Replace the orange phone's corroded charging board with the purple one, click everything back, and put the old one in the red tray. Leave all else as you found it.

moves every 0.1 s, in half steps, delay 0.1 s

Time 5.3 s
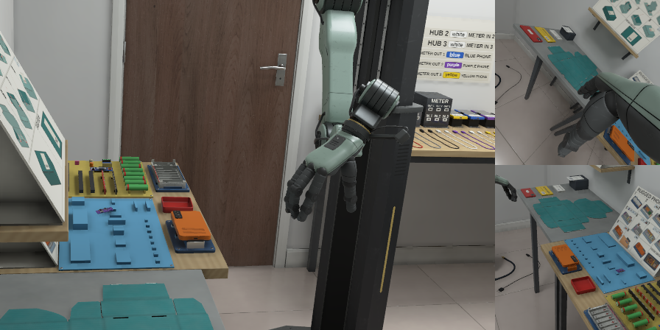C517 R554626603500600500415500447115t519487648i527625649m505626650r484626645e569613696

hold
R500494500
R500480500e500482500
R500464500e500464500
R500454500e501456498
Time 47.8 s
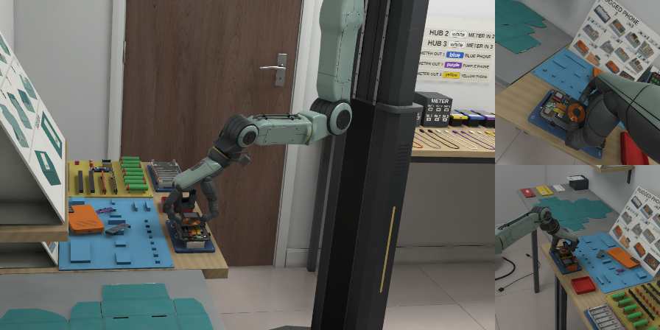C517 R480665668504599490403502475031t522521632i521591633m508552582r487550572e569606744

hold
R500498500t500508498i501492498m500501497r500501498
R500498500
Rm500501497r500501498
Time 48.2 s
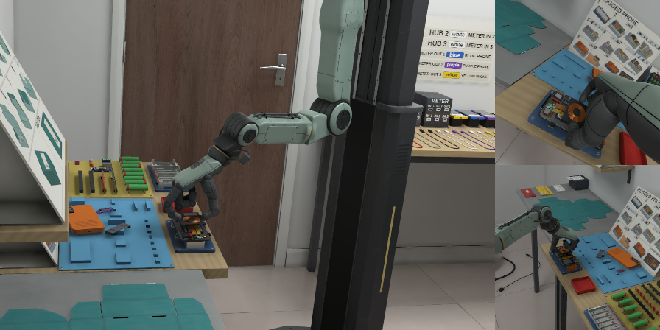C517 R480665668504599491403502475032t521521632i521591633m508553578r487551569e569606744

hold
R492500491
R478500474
R459500454
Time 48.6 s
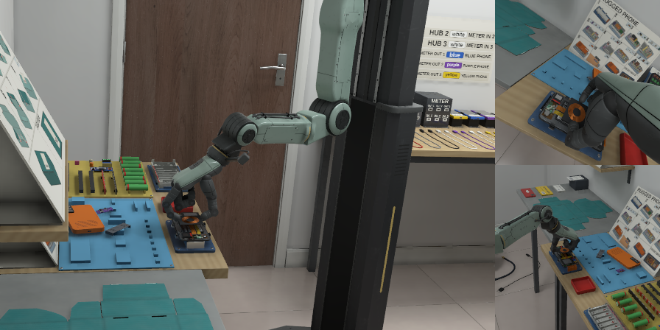C517 R478665666504599490403502475032t521521632i521591633m508554576r487552568e567606741

R443500435
R433500423
R430500421
R432500422500500500500
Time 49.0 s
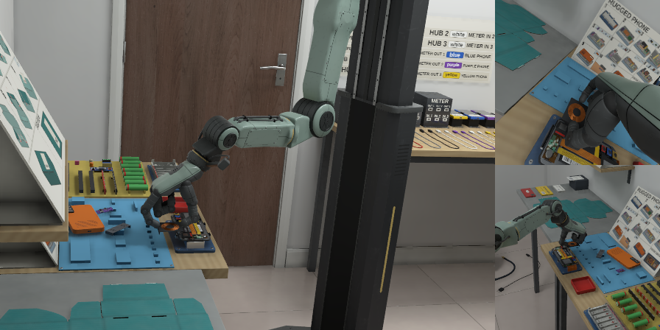C517 R464665650505599491403503475032t521521632i521591633m508554576r487552568e552605727

R432498422
R433502423
R436508427
R445520439499498502500
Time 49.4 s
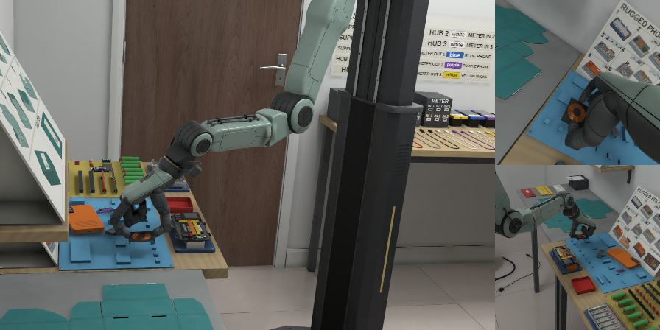C517 R450666633505599491403503475032t521521632i521591633m508554576r487552568e535598710

R463536460
R483544481499500502500
R497534494
R500520500t500505499i501495499
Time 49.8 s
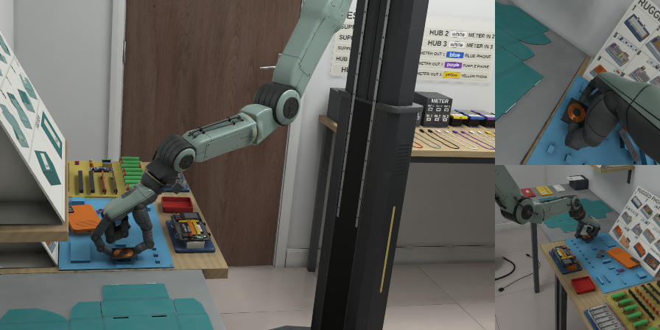C517 R444674627505599491403503474032t521521632i521591633m508554576r487552568e528592702

Rt500501500i500499500
Rt500499501i500501501
Rt499499502i499501502
Rt499498503i499502503
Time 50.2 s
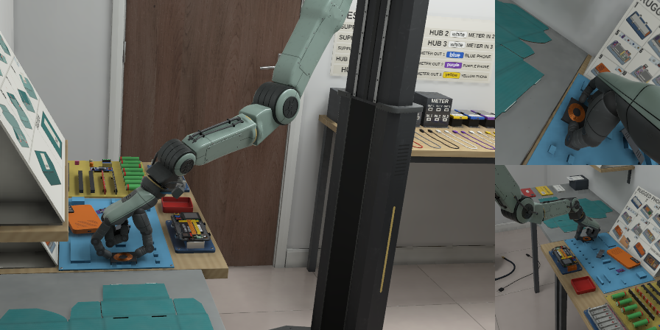C517 R444675627505599491403502475033t521521633i521592634m508554576r487552568e528592702

Rt499499503i499502504
hold
Rt500499502i500501502
Ri500500501
Ri500500501
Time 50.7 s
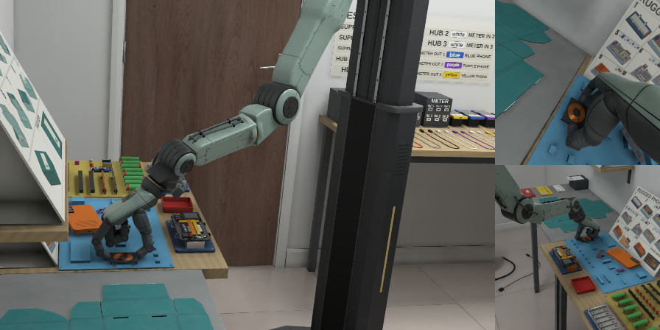C517 R444675627505599491403502475037t520519637i520594639m508554576r487552568e528592702

hold
hold
R502480504500502500500
R507458508500508500500t500501497i500499498m500499513r500497512
R515454522500518500500t501504491i501496492
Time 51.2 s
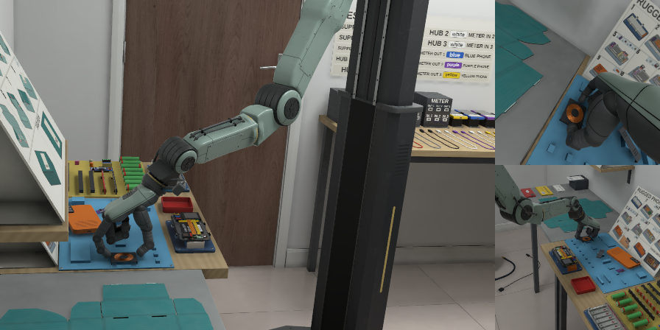C517 R445670628504599491403502477036t520519637i520594639m508553579r487550571e530594704

R526464540500530500500t501504492
R531480547500536500500t501504495i501496494
R532492546503536499500t500502501i500497500r500500499
R530498545503536499500t501508500i501492499m500500497r500500497
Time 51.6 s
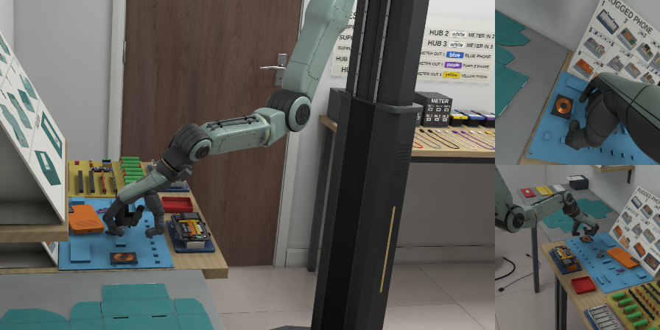C517 R451665637501599490400502502028t521524629i522589631m508553589r487549580e538599710

R529500546500536500500t500500499i500499499m500500501r500499500
R531502547500536500500t501499499r500500501
R532500546502538501500
R532500546502538501500t500499500
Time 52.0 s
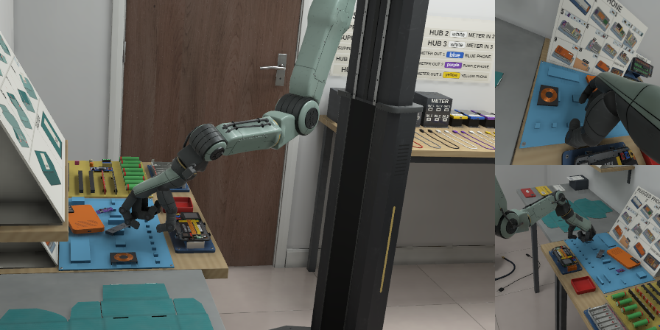C517 R457665648498599489404501529026t522525629i522587630m508552590r487548579e544601715

R532502546503536499500
R531502547503536499500
R531500547500536500500
R531500547500536500500
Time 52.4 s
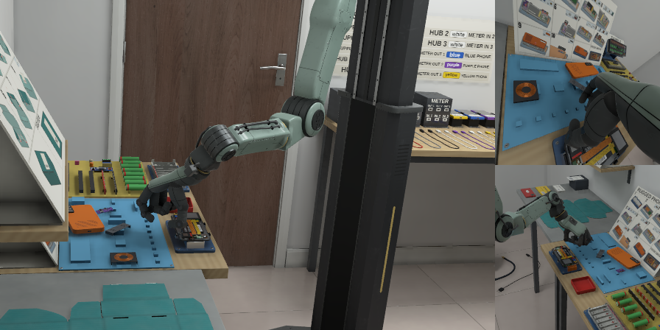C517 R464665658495599490416501554027t522525629i522588630m508553590r487549579e548603718

R532500546503538499500
R532502546503538499500
R530500545503536499500
R529500546503536499500
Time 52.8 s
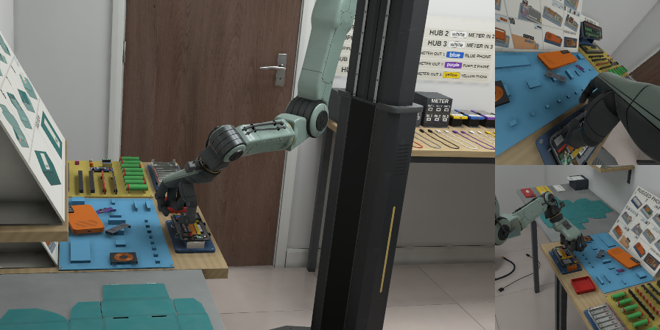C517 R471665668492599493434500575027t522525629i522588630m508553590r487549579e551604721

R531500547501538498500
R531500547500538500500
R530500545502536501500
R528504544503534499500
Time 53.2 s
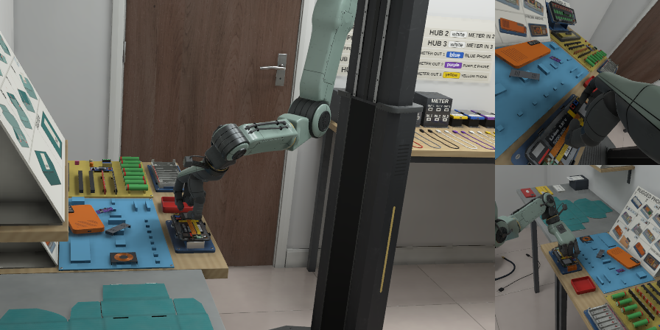C517 R477665679489599495457500591027t522525629i522588630m508553590r487549579e553604724

R526506540501532498500
R520510530501524498500
R512512519503516499500
R506510510
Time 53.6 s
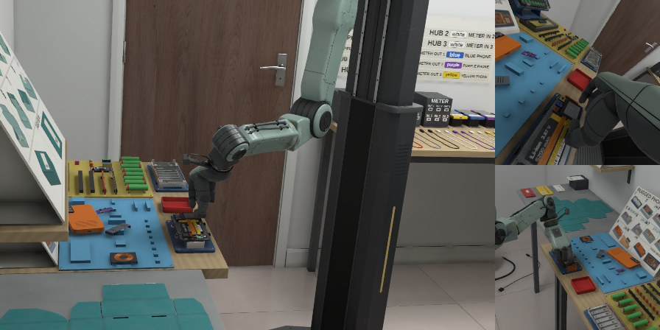C517 R482667686489599498475500597027t522525629i522588630m508553590r487549579e553605725

hold
hold
hold
R500510500498500499500
R498518499t500502500i500499500
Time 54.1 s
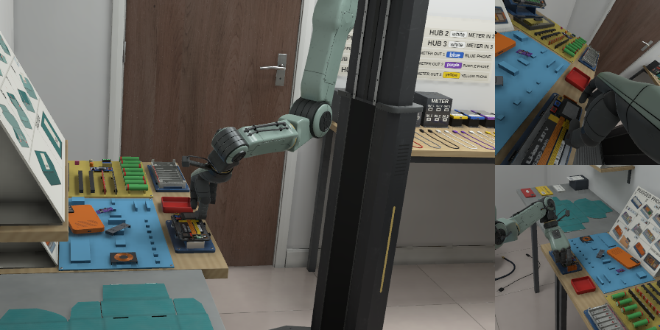C517 R482668686489599498476499597027t522525629i522588630m508553590r487549579e553605725

R500512500t500501500
Rt500503500i500497500m500500498r500500499
R500502500t501505499i501495499m500499496r500500496
Rt501506499i501494499
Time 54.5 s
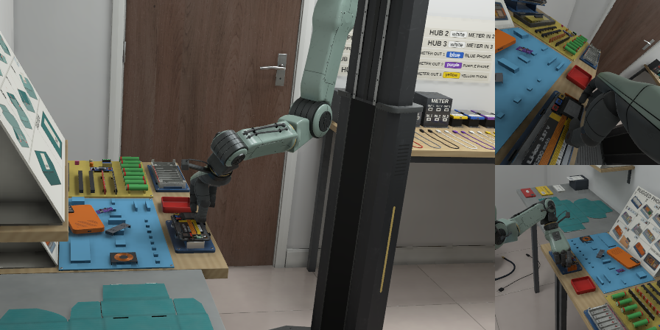C517 R482670686490599497476500597024t522527629i522586630m508553589r487549579e553605725

Rm500500496r500500496
Rt501506499m500500496r500500497
R500500500502500501500m500500496r500500497
R500500500506500501500t501506498i501494498m500500496r500501497
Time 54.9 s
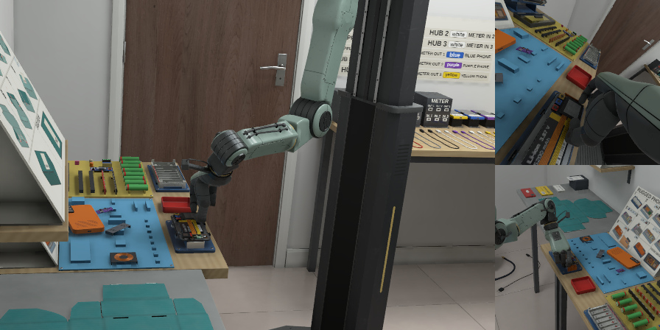C517 R482670686489599497476500597022t522527629i523585630m508552583r487549574e553605725

R498500499506500501500i501494498m500500496r500501497
R498500499506502501500
R501500498506502501500t500504499i500497499m500501497r500501497
R501500498508500502500m500501499r500501499
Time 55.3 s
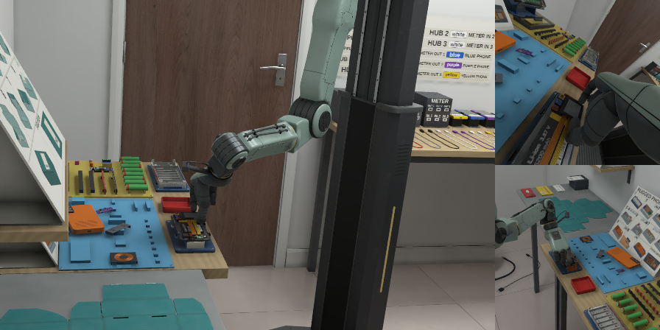C517 R482669686488599502476495597022t522528628i523585630m508552579r487550570e552604723

R500500500508500502500
R500500500m500500502r500500502
R500502500500500500500
R499502502497500498500
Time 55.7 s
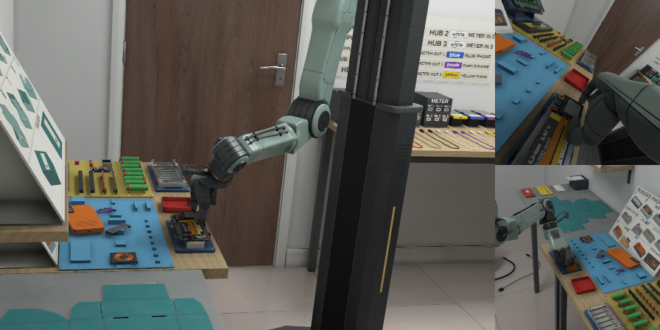C517 R482669686487599506477491597022t522528628i522585630m508553579r487550570e552604722

R499502502495500497500
R499502502494500499500t500502500m500500501r500500501
Rt500501500i500499500r500500501
Rt500499500i500501500m500500499r500500499
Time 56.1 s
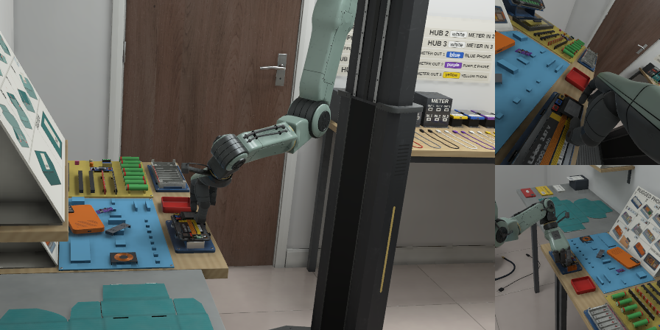C517 R482669686488599502476495597022t522528628i522585630m508553580r487550571e552604723

Rm500500499r500500499
Rt500499500i500502500
Rt500498500
Rt500497500i499502500
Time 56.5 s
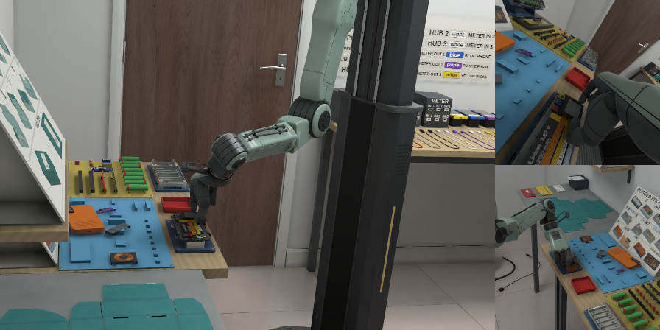C517 R482669686488599502476495597023t522527628i522586630m508553579r487550571e552604723

Rt500497500
Ri500501500
Rt500498500
hold
hold
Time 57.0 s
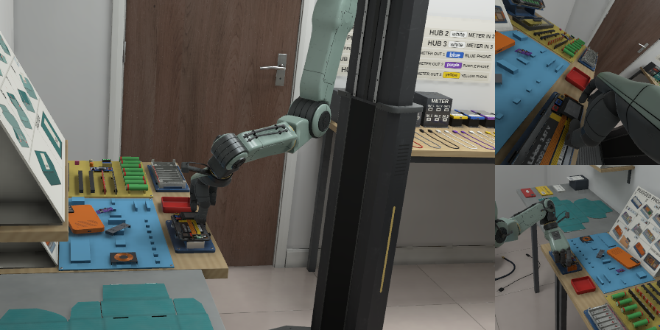C517 R482669686488599502476495597028t522524628i522588630m508553579r487550571e552604723

hold
R500492500500492500500t501500501
R498484499500484500500i500501500
R498486499500474500500t500500501m500500504r500499504
R498494499500466500500m500500507r500499506
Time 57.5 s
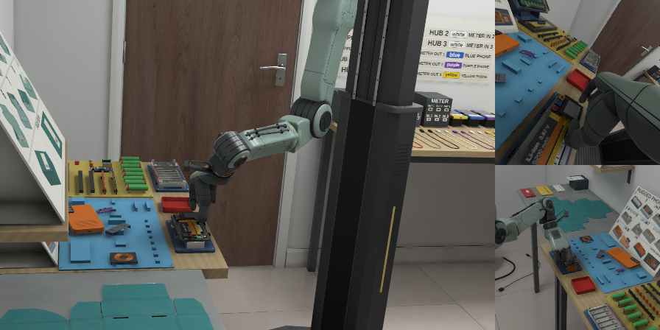C517 R481667686489599501468495595028t522523629i522588630m508553580r487550571e555605726

R498498499499462502500i500501500m500500507r500499506
R498500499499462502500m500500505r500499505
R498500499500462500500m500500503
R498500499499462502500
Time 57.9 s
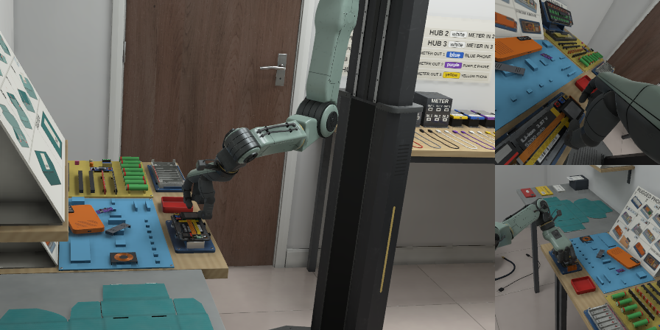C517 R481667685489599497440496580029t522523629i522590630m508553588r487548579e560606734

R498500499499462502500r500500501
R498500499499462502500m500500501
R498500499499462502500
R498500499499462502500
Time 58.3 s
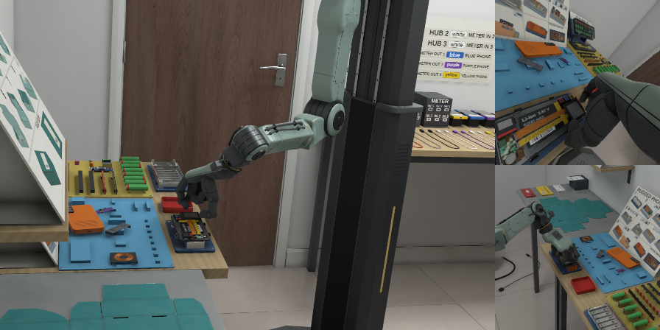C517 R481667685490599494421495562029t522523629i522590630m508553589r487548580e566606741

R497500498497462501500
R497500498498464499500
R497500501500464500500
R498500499499462502500
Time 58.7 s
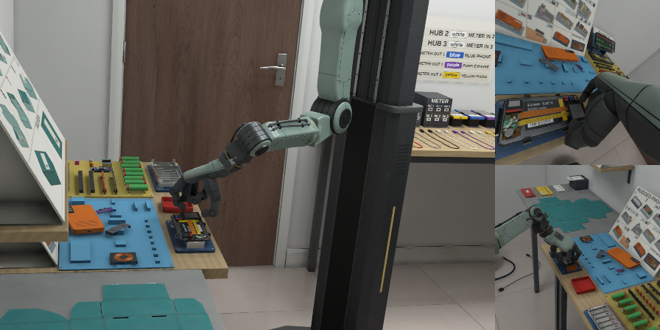C517 R480667684493599491407496536029t522523629i522590630m508553590r487548580e571606747

R498500499497462501500
R496500500497462501500
R496500500499462502500
R498500499499464502500
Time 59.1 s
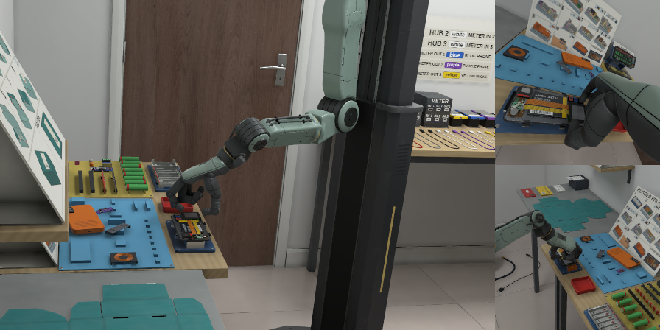C517 R479667684495599489400496507029t522523629i522590630m508553590r487548580e577605750

R498500499498466499500
R497500498498468499500
R496500500500474500500
R497500501500482500500
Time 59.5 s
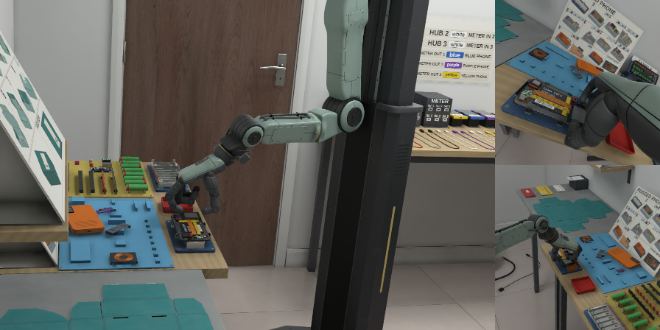C517 R479667683499599488402497480029t522523629i522590630m508553590r487548580e579605749

R500500500
R500500500500498500500
hold
R500500500
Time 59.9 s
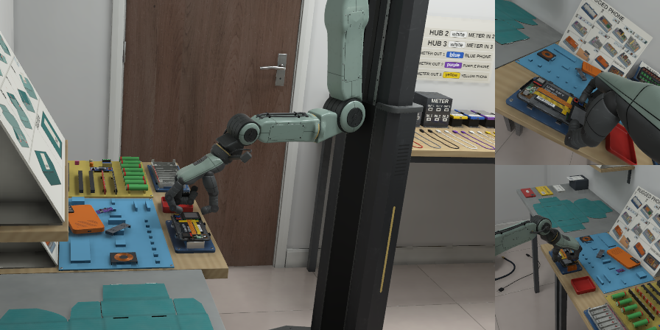C517 R479667683500599488403497476029t522523629i522590630m508553590r487548580e579605749

R500502500
R500510500
R499516502499500502500
R499512502
hold
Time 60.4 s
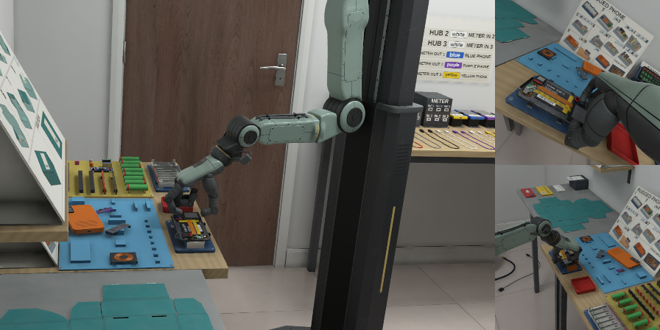C517 R479669683499599487403496476029t522523629i522590630m508553590r487548580e579605749

hold
Rt500502499i500498500
Rt500506499i500495500
Rt500505500
Rt500499500i500495500
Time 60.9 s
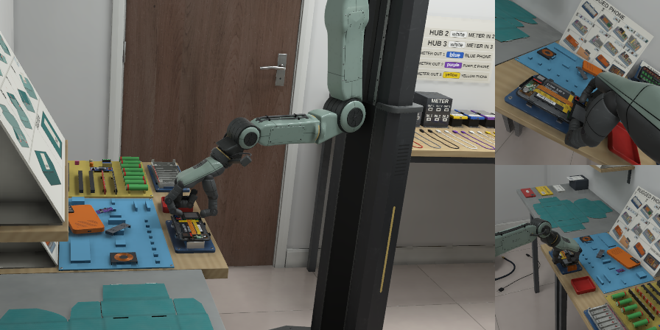C517 R479669684499599487403496476025t522526629i522587630m508553590r487548580e579605749

Rt500501500i500498500
Rt501504499i501496499m500500497r500500498
Rt501508498i501494498m500499496r500500496
hold
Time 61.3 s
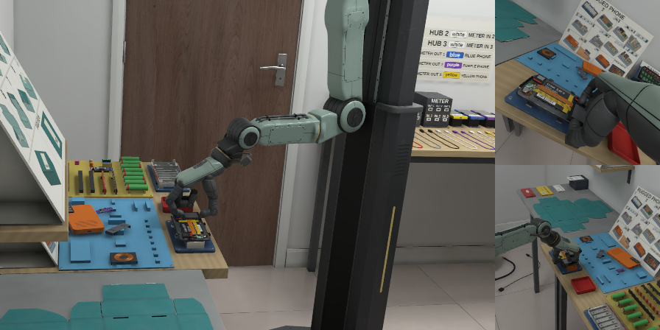C517 R479669684499599487403496476025t522525629i522586631m508553588r487548579e579605749

R500500500t500509498i501492497m500500496r500500496
R500494500m500500496r500500497
R500486500m500500496r500500497
R500484500m500500496r500501497
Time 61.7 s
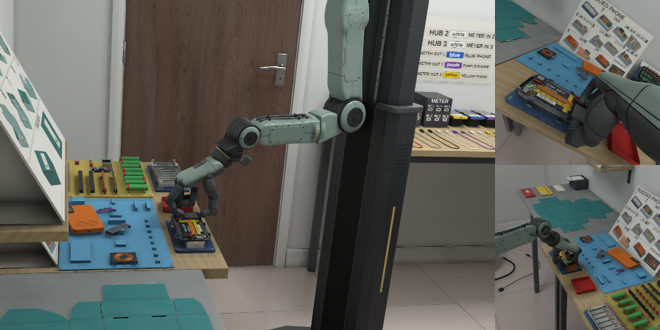C517 R479668684499599487403496476025t522526629i522586631m508552583r487548574e580605749

R500486500
R500492500m500500496r500501497
hold
Rm500501498r500501497
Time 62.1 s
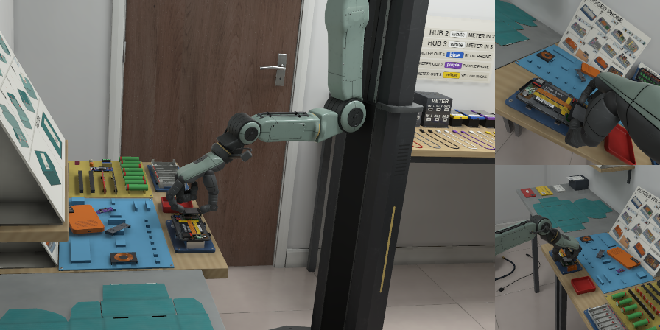C517 R479666684499599487403496476025t522526629i522586631m508552578r487550570e580605749

hold
R498498496m500502499r500502498
R484498484
R465500469
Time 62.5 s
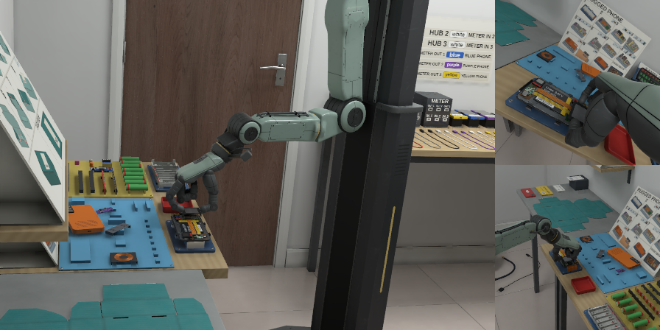C517 R478666683499599487403496476025t522526629i522586631m508554576r487551567e578605748

R445500450
R430500437
R425500430
R425498430
